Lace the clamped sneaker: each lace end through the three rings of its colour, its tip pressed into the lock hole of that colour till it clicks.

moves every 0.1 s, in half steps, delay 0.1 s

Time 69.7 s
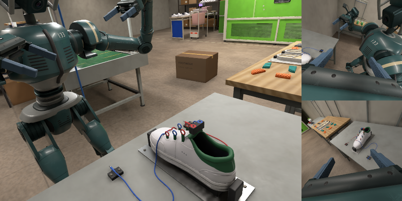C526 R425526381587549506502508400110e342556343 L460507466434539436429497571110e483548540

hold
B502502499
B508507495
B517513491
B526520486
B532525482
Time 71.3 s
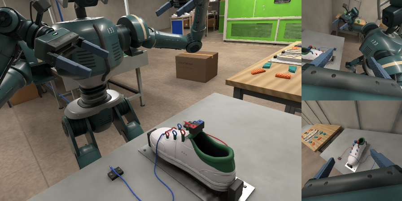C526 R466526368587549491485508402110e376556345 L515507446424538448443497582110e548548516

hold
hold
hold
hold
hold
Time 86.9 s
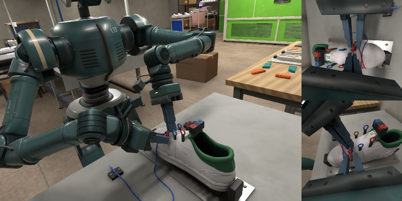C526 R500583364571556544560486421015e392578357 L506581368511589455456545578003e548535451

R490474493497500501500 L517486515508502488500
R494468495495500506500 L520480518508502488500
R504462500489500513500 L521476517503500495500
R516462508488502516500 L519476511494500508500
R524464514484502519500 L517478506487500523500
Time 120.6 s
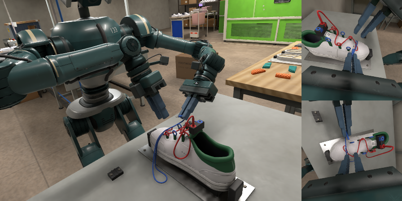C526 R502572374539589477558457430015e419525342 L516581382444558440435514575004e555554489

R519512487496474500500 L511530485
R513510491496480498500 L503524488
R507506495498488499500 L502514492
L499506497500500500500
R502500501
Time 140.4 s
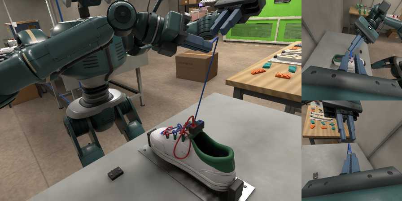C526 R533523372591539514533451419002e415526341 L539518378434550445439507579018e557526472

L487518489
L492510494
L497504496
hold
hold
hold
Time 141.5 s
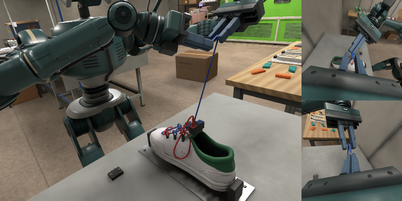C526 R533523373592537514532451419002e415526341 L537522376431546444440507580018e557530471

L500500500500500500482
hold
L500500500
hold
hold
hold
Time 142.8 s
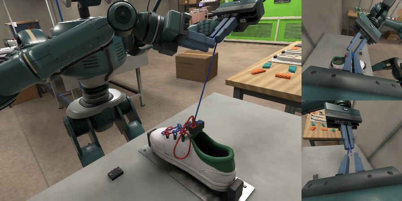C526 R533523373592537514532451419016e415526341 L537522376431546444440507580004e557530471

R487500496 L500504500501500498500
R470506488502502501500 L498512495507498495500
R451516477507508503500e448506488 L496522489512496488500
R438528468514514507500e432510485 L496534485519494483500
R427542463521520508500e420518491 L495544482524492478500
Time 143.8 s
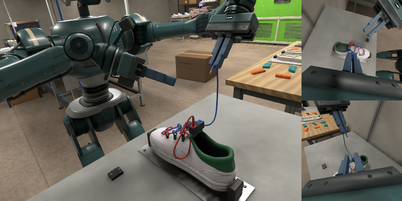C526 R507541361589545501514477404016e389533339 L535538369454578459434501575004e554522463

R467598495525526512500 L494544480527490475500
R472592498523524511500e477536507 L488540479527490475500
R476578500520520510500e484526506 L484534479528492474500
R482556500514514507500 L479530479528492474500
R491528500 L475524477526490473500
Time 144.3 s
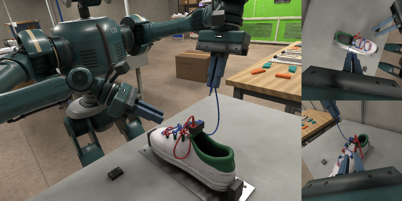C526 R499564359584554494494498400016e382543341 L532549364477595478428499569004e547517450

R496512498501502503500 L473524478526490475500
L475524479525492476500
R500500500 L478526481520494481500
L483530485512496488500
L491530491507498495500
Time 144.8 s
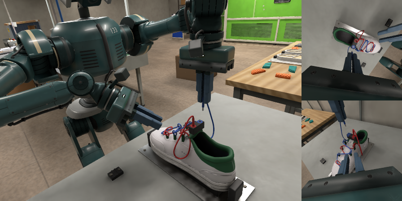C526 R498567359583555493492499400016e381544341 L526556358498600498423500564004e533513435

L495524496
L497514496
L498506499
hold
hold
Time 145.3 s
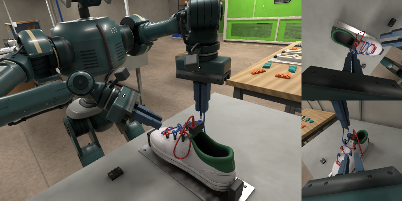C526 R499567359583555493492499400016e381544341 L524560357500600500423500564004e530515432

hold
hold
hold
hold
hold
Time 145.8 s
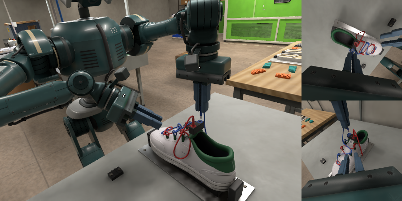C526 R499567359583555493492499400016e381544341 L524560358500600500423500564004e531515432

L500502500501500498500
L498504499504500495500
L496506500507500495500
L494506499507502495500
L496508498504502495500
L498512499504500497500
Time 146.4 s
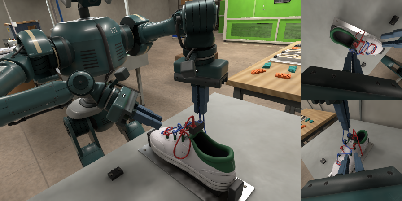C526 R499567359583555493492499400016e381544341 L524562357504600505423500564004e528515430

L500516500
L500518500
L500520500
L500522500
hold
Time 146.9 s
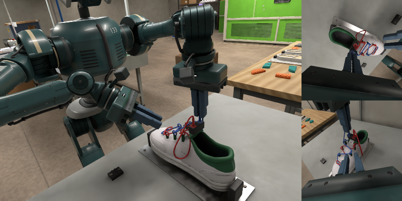C526 R499567360583555493492499400016e381544341 L524564357505600505423500564004e527516429

hold
hold
hold
hold
hold
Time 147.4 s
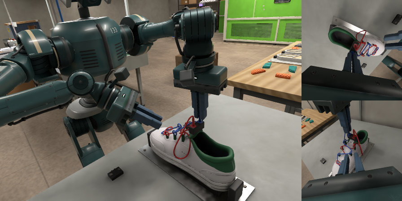C526 R499567359583555493492499400016e381544341 L524565358504600505423500564004e528516429

hold
L500506500
L500500500500500500514
hold
hold
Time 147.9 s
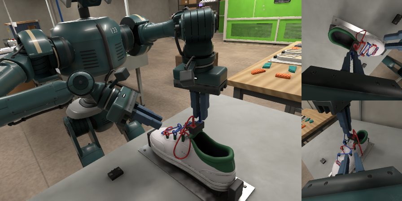C526 R499567359583555493492499400016e381544341 L524565358504600506423500564014e528516429

hold
R500500500500500500540 L500496500
R495498502499496502540 L500490500
R488492506496490503539 L501480503
R478484509490482506500 L505466507497502501500
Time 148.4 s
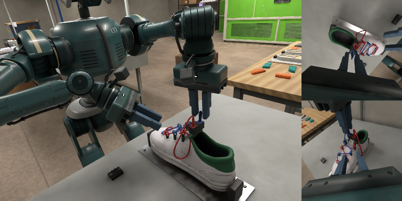C526 R498566360583556494494498400034e381544341 L524564358504600505423500564018e528516429

R470480512486474511500 L510456516495504502540
R466478515485470513500 L516456527487506505540
R464476516485468513500 L517462539477510507540
R462476515483466512500 L518472551471512510532
R462474515483466512500 L514478558468514511500
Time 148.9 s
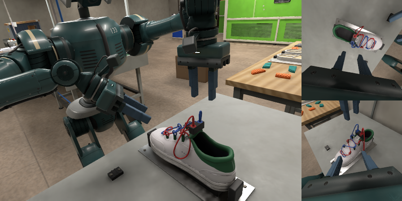C526 R489561363577564506520486403060e375536341 L527553364501600492427506568042e537512439

R462476515483468512500 L508488562467516513500e571514612
R462476515482468514500 L503496563467516513500e560522615
R462476515484466515500 L500498564468516511500e548532612
R463476513485468513500 L500498560471514510500
R469480509486472511500 L500498547479510508500
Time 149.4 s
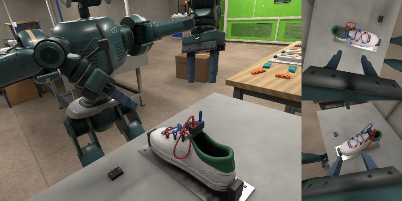C526 R479554367565574518550476417060e372530342 L529550380488592463435521573060e555517468

R474486508489478508500 L499500530486508507500
R485490504493486505500 L500500513492504503500
R493496501 L500500504
R497500501
hold
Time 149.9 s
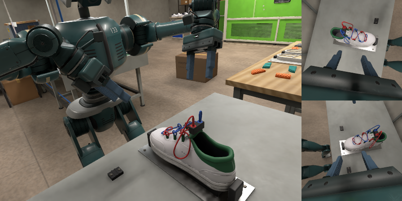C526 R474551369558579520562473426060e371528342 L529550386483588455438526574060e558521481

hold
hold
hold
hold
hold
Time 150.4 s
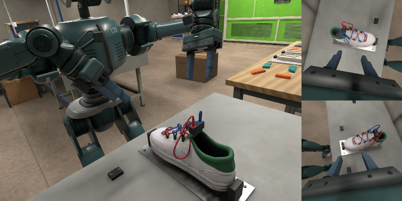C526 R474551369558579520562473426060e371528342 L529550386483588455438526574060e558521481

hold
hold
hold
hold
hold
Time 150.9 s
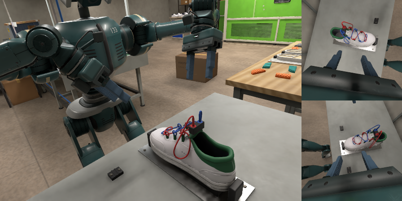C526 R474551369558579520562473426060e371528342 L529550386483588455438526574060e558521481

done
